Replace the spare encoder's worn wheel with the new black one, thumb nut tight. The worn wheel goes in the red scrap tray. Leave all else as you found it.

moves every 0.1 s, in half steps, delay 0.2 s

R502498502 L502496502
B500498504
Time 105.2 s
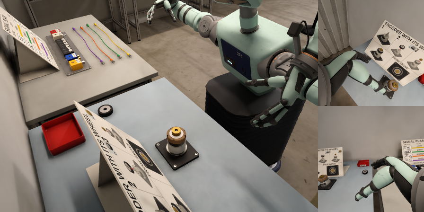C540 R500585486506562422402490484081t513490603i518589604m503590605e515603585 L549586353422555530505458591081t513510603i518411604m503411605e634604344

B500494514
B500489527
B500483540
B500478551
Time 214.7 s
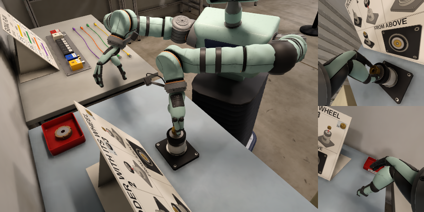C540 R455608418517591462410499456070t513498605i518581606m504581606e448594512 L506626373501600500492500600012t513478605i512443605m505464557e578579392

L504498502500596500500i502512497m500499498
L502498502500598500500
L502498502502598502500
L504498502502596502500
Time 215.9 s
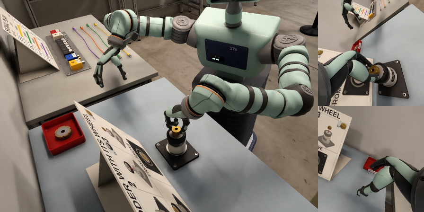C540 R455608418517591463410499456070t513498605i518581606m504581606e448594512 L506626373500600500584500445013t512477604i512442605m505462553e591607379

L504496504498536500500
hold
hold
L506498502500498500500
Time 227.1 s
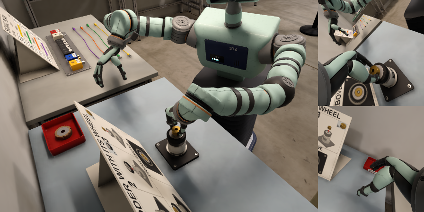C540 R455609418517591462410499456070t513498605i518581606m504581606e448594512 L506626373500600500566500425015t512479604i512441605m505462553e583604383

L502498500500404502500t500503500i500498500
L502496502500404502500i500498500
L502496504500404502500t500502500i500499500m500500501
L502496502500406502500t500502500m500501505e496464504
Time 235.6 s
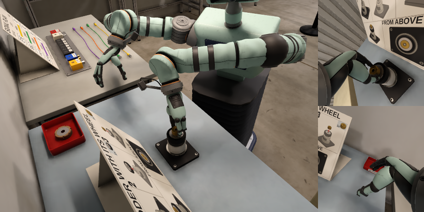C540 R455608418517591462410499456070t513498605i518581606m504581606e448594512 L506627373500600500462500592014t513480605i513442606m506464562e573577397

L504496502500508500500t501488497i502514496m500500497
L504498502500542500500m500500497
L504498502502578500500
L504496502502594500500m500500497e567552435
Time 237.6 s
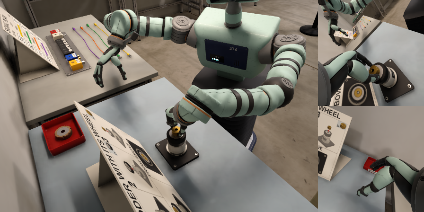C540 R455609418517591462410499456070t513498605i518581606m504581606e448594512 L506627373500600501555501417013t513479604i513443605m506463553e580604385

hold
L504498502500496500500t501491498i501510498
L504496502500488500500t500497499i500503499
L506496502500454500500t500501500i500499500
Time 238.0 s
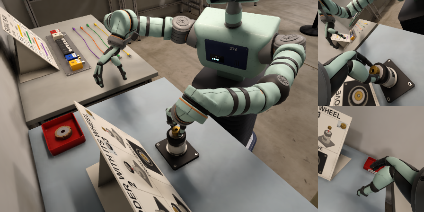C540 R455608418517591462410499456070t513498605i518581606m504581606e448594512 L506627373500600500553500415013t513479604i513443605m506463553e577602386

L506498502500420500500t500501500i500499500
L506496500500406500500t501501500i500498500
L504496500500404500500t501502500i500498500
L502496502500404502500t500504500i500497500
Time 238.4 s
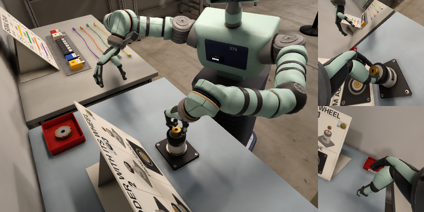C540 R455609418517591462410499456070t513498605i518581606m504581606e448594512 L506627373501600500583499444016t513480604i513441606m506463553e587606380

L502498502500404502500i500497500
L502498502500404502500m500500501
L502496502500406502500m500501505
L502494502500406502500m500501506
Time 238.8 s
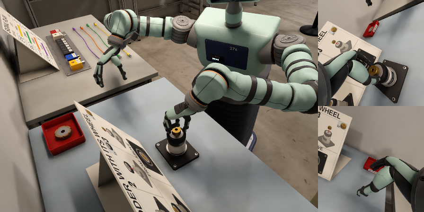C540 R455608418517591462410499456070t513498605i518581606m504581606e448594512 L506627373501600500599499515021t513484604i513438606m506463553e600603376

L502496504500404500500m500501506
L502496504500402500500m500500505
L502496502498404500500
L502496500498404500500
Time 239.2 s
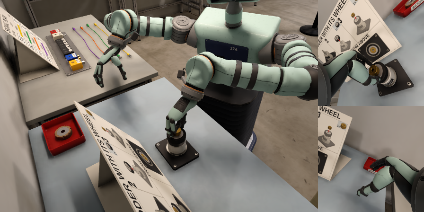C540 R455608418517591463410499456070t513498605i518581606m504581606e448594512 L507627373500600501563499578021t513484604i513437606m506464560e597592378

L502496502500404500500
L502496502500404498500
L502494502500410498500
L502494504500444500500
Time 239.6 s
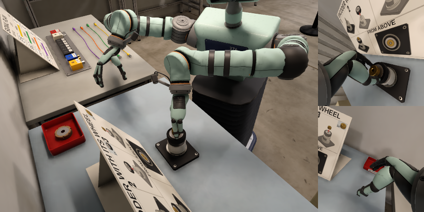C540 R455608418517591463410499456070t513498605i518581606m504581606e448594512 L507627373499600500495500600021t513484604i513437606m506464562e583581388

hold
L504496502500498500500
hold
Lt500498500i500503500
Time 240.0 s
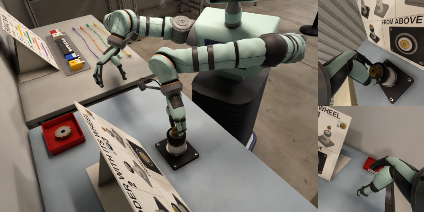C540 R455609418517591462410499456070t513498605i518581606m504581606e448594512 L506627373500600500462500592021t513484604i513437606m506464562e573576397

Lt500495500i500506500
hold
Lt500496500i500505500
Lt500496500i500501499
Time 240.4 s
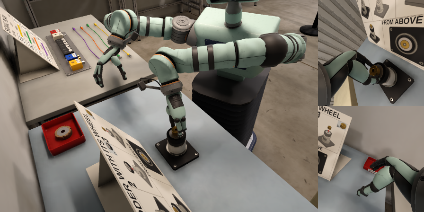C540 R455609418517591462410499456070t513498605i518581606m504581606e448594512 L506627373500600500462500592016t513481604i513441606m506464562e573576397

Li500505499
Lt500493498i501510497m500500498
Lt501490497i502513497m500500497
L504498502500506500500t501490497
L504498502500540500500t501489498i502513497m500500497
L502498502500578500500i501513497
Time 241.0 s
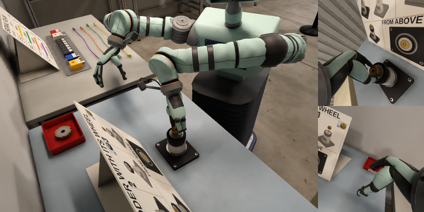C540 R455609418517591462410499456070t513498605i518581606m504581606e448594512 L506627373500600500462500592013t513479604i513443605m506464560e573576397

L504498502500594500500m500500497
L504498502500596500500
L502498502502598502500
L502498502502598502500t499490497m500500497
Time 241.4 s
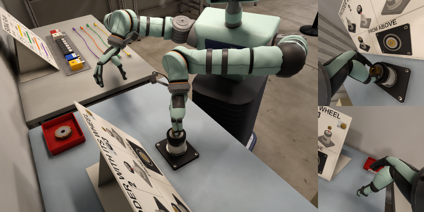C540 R455608418517591462410499456070t513498605i518581606m504581606e448594512 L506627373500600500510500599012t514478604i513442605m506464557e584581387

L504498502500596500500
L504498502500596500500
L502498502502598502500
L502498502502598502500m500499499
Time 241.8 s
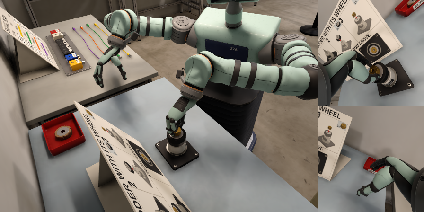C540 R455608418517591463410499456070t513498605i518581606m504581606e448594512 L506627373501600500575500566012t513478604i512442606m506464554e598593378

L504498502502596500500
L502498502500596500500
L502498502500598500500
L504498502500598500500
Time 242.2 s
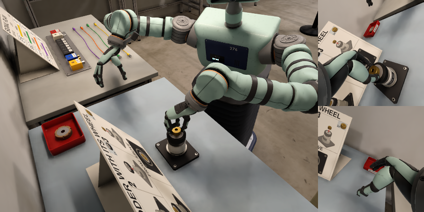C540 R455608418517591463410499456070t513498605i518581606m504581606e448594513 L506627373500600500600500498013t513478604i512442606m506463553e600603376

L502498502500596500500
L502498502500588500500
L504498504498556500500
hold
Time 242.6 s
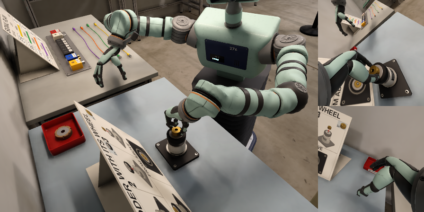C540 R455608418517591463410499456070t513498605i518581606m504581606e448594512 L506627373500600501572500430013t513478604i512443606m506463553e585605382

hold
hold
L504498502500496500500t500494499i501506499
L504498502500488500500t501500500i500501500
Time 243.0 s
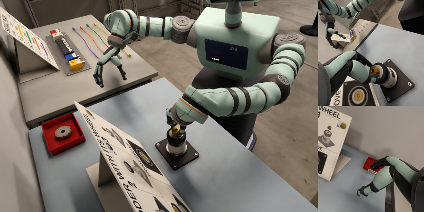C540 R455609418517591463410499456070t513498605i518581606m504581606e448594512 L506627373500600500552500415013t513479604i512443605m506463553e577602386

L506498502500456500500t500501500i500499500
L506498500500422500500t500501500i500498500
L506496500500406500500t500502500i500498500
L504494502500402502500t500503500i500498500
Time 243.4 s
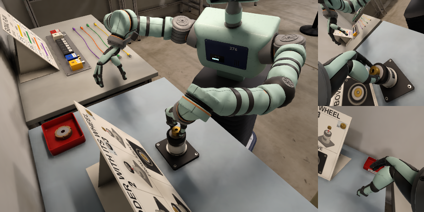C540 R455609418517591462410499456070t513498605i518581606m504581606e448594512 L506627373500600500566500424016t512481604i512442606m506463553e583604383

L502496502500404502500t500503500i500495499m500501504
L502496502500404502500m500501506
L502496502500404502500i500497500m500501506
L502496502500406502500t500501500i501500500m499500505
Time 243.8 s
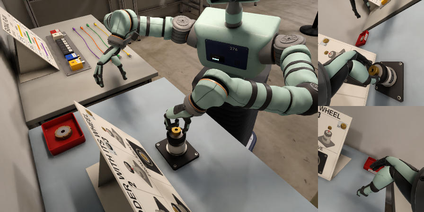C540 R455608418517591462410499456070t513498605i518581606m504581606e448594513 L507627373501600500599499487019t512483604i512439606m506463554e598604377

L502496502500406502500m499500504
L502496502500404502500i500501500
L500496502500404500500
L500496502500404500500
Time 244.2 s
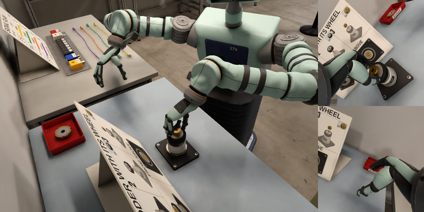C540 R455608418517591463410499456070t513498605i518581606m504581606e448594512 L507627373500600500582500557021t512484604i513436605m505464561e600594377

L502496502500404500500
L502496504500404498500
L502496504500404498500
L502494502498410498500
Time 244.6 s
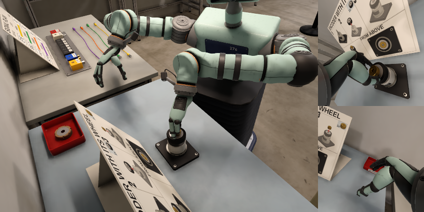C540 R455609418517591463410499456070t513498605i518581606m504581606e448594512 L506627373499600501522500597021t512484604i513436605m505464562e587582385

L502494502498444498500
hold
hold
hold
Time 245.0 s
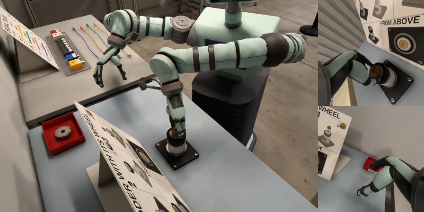C540 R455609418517591462410499456070t513498605i518581606m504581606e448594512 L506627373500600500463500593021t512484604i513436605m505464562e573576397

L504496504t500498500i500503500
Lt500495500i500505500
Li500505500
Lt500496500i500505500
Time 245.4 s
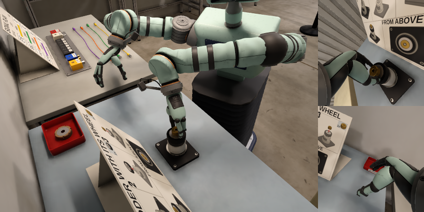C540 R455608418517591463410499456070t513498605i518581606m504581606e448594512 L506627373500600499462501592021t512484604i513437605m505464562e573576397

Lt500499500i500502500
Lt501497499i501504499
Lt501493498i501508498m500500498
Lt501489497i501511497m500500497
L502498500500506502500t501490498
L502498500500540500500t501490498i502511497m500500497
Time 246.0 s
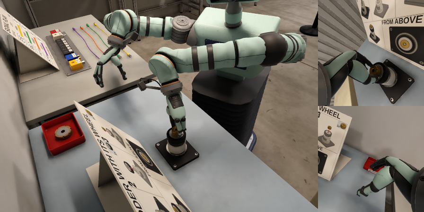C540 R455608418517591462410499456070t513498605i518581606m504581606e448594512 L506627373500600500462501593013t513479604i513442605m505464561e573576397

L504498500500578500500i502511497
L504498500502594500500m500500497e571550433
L504498502502596500500
L502498502500596502500
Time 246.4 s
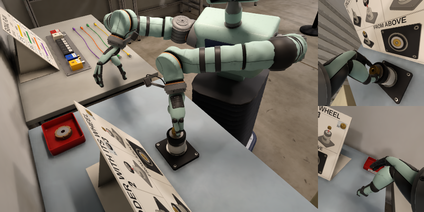C540 R455608418517591462410499456070t513498605i518581606m504581606e448594512 L506627373500600500492501600012t513478604i513442605m505464558e580578391

L502498502500596502500m501500498
L502498502502598502500
L502498502502598500500
L502498502500596500500m500499499
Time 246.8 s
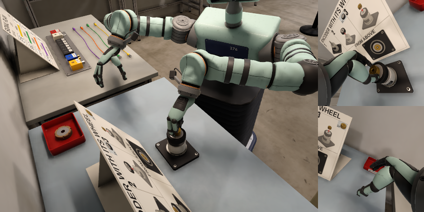C540 R455609418517591463410499456070t513498605i518581606m504581606e448594512 L506627373500600499561500579012t513478604i513442605m505464555e595590380

L502498502500596502500
L502498502500598502500
L502498502500598500500
L502498504500596500500
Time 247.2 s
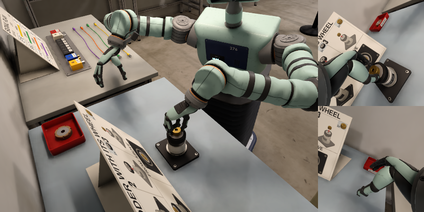C540 R455608418517591462410499456070t513498605i518581606m504581606e448594513 L506627373500600500599500517013t513478604i513442605m506463554e601602376

L502498504500596500500
L504496502500598500500
L504496504498592500500
L504498504498556500500
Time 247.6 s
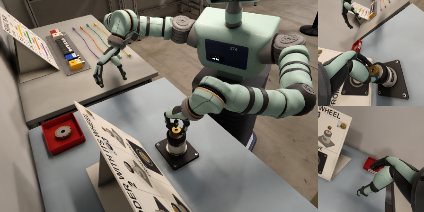C540 R455608418517591463410499456070t513498605i518581606m504581606e448594513 L506627373500600501584500446013t513478604i513442605m506463554e590606379

hold
L506496504
hold
Lt501492498i501508498m500499499
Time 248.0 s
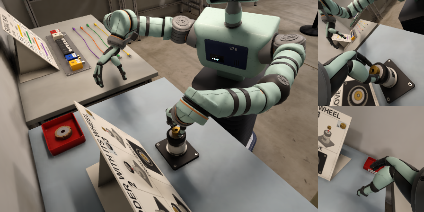C540 R455609418517591462410499456070t513498605i518581606m504581606e448594512 L506627373499600501553501415013t513478604i513443605m506463554e577602386

L504498504498498500500t500497500i500503500m500500499
L504498502498488500500t500501500i500499500m500501500
L506496502498454498500t500501500i500498500m500501501
L506496502500420498500t500501500i500498500e572534459
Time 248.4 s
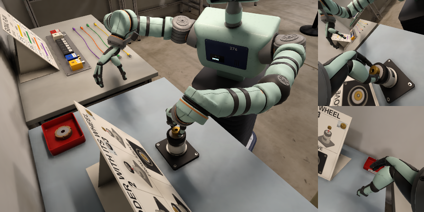C540 R455609418517591462410499456070t513498605i518581606m504581606e448594513 L506627373499600501553501415014t512479604i513443605m506462553e578602386

L506498500500406500500t501502500i500497500
L504498500500404502500
L502496502500404502500
L502496504500404502500t500502500m500500502
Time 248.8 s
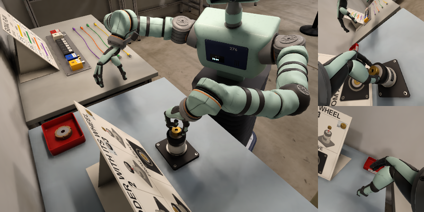C540 R455609418517591463410499456070t513498605i518581606m504581606e448594512 L506627373501600500588499452017t512481604i513440605m506463554e591607379

L502496502500404502500t500502500i500499500m500500505
L502496502500404502500m500500505
L502496502500404500500m500500505
L502496502500404500500i500499500m500500504
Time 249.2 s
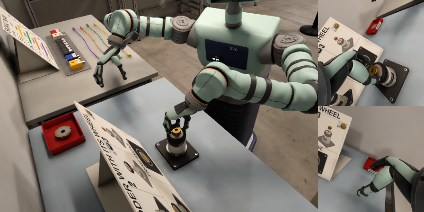C540 R455608418517591462410499456070t513498605i518581606m504581606e448594512 L506627373500600500597500524020t513483604i513438605m506463556e601601376

L502496502500404500500
L502496502498404500500
L502496502498404500500
L502494502500404498500
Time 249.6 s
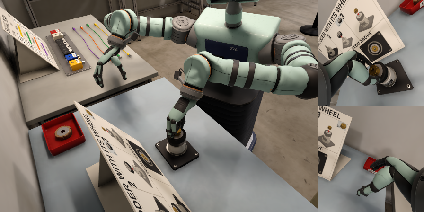C540 R455608418517591463410499456070t513498605i518581606m504581606e448594512 L507627373500600501556499583021t513484604i513437605m506464561e594590380

L502494502500404498500
L502496502498410498500
L502494504498444500500
hold
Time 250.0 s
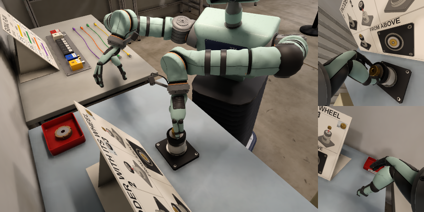C540 R455608418517591463410499456070t513498605i518581606m504581606e448594512 L507627373500600500486500599021t513484604i513437605m506464562e579579391

hold
hold
Lt500497500i500502500
Lt500495500i500504500
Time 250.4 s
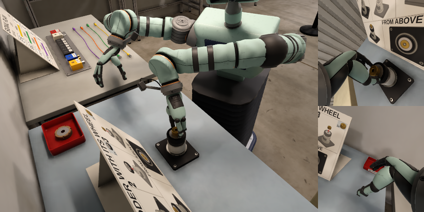C540 R455608418517591462410499456070t513498605i518581606m504581606e448594512 L506627373500600499462500592021t513484604i513437605m506464562e573577397

hold
Lt500496500i500504500
Lt500497500i500503500
Lt500499500i500501500
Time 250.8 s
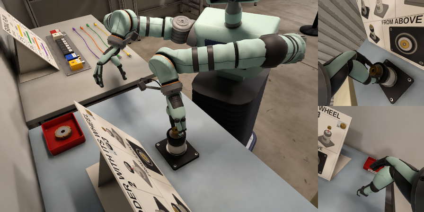C540 R455609418517591462410499456070t513498605i518581606m504581606e448594512 L506627373500600499462501592016t513480604i513440605m506464562e573577397

Lt500495499i500505499m500500499
Lt501490497i501509498m500500497
L504498500500506500500t501489497i502510498
L504498500502540500500t501488497i502511497m500500497
L504498500502578500500m500500497
L504498500500594500500
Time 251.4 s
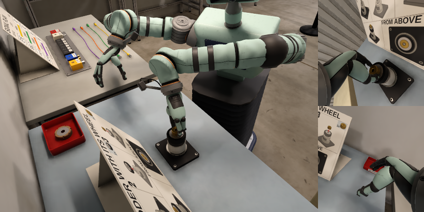C540 R455609418517591462410499456070t513498605i518581606m504581606e448594512 L506627373500600499464501593013t513478604i513442605m506463559e573577396

L502498502500596502500m500500497
L502498502500596502500
L502498502500598500500
L502498502502598500500m500500498
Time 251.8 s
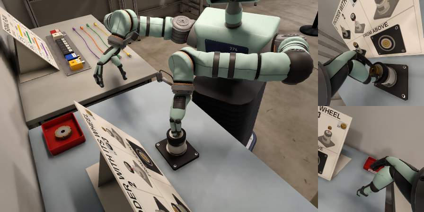C540 R455608418517591462410499456070t513498605i518581606m504581606e448594512 L506627373500600500528500596012t513478604i513442605m506463556e588585384

L502498502502596500500
L502498502500596502500
L502498502500596502500m500499499
L502498502500598500500
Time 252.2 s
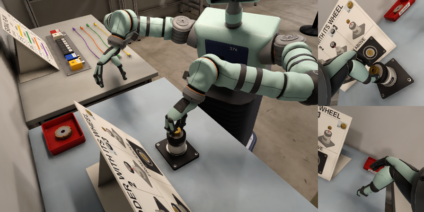C540 R455608417517591463410499456070t513498605i518581606m504581606e448594512 L506627373501600500586499551012t513477604i513442605m506463554e599597377

L502498502500598500500
L502498502500596500500
L502498504500596500500
L502496504500598500500
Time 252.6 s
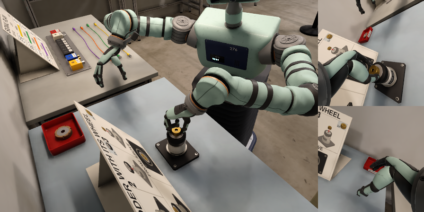C540 R455608418517591463410499456070t513498605i518581606m504581606e448594512 L506627373500600500598500479013t513477604i513442605m506462553e598606377

L502496504500590500500
L502498504498556500500
hold
hold
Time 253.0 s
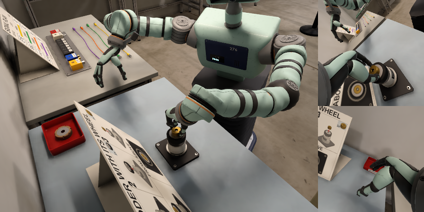C540 R455609417517591463410499456070t513498605i518581606m504581606e448594512 L506627373500600502560502420013t513477604i513442605m506462553e580604384

hold
L504496504498496498500t501491498i501508498
L504496504498488498500t500497500i500503500
L504498504498456500500t500501500i500499500
